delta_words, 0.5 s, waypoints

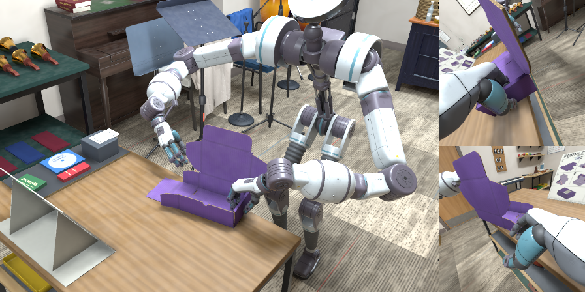R -124 976 1513, 63 76 -11, -11 -6 -99, 59, tips 21 18 153, 30 97 155, 6 98 155. L 110 1009 1220, -7 100 3, 87 7 -49, 4, tips 22 -48 151, 30 -72 153, 6 -72 153. Base. Camera 1841, 1 52 85, 100 -2 0

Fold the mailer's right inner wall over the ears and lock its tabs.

R right 33 down 4 away 56 tipnear 9 ccw 15 tipleft 13 open 1t500501500i500499500m500500500 L left 17 down 1 near 26 cw 21 close 4t502479492i500513495m500506498 B500500500
